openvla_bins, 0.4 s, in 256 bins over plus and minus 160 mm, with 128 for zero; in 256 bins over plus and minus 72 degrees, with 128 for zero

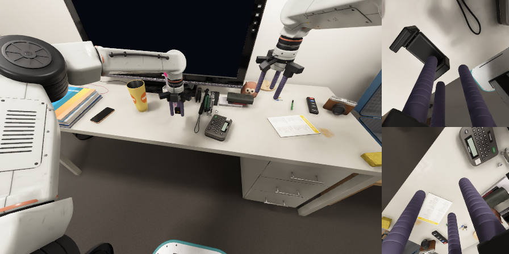R 303 -141 576, 0 70 71, -99 -12 12, 66. L -66 -75 744, 0 70 71, 81 42 -41, 43. Camera 599, 0 -70 -72

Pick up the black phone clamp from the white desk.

128 128 128 128 128 128 144 133 122 121 129 148 148 72
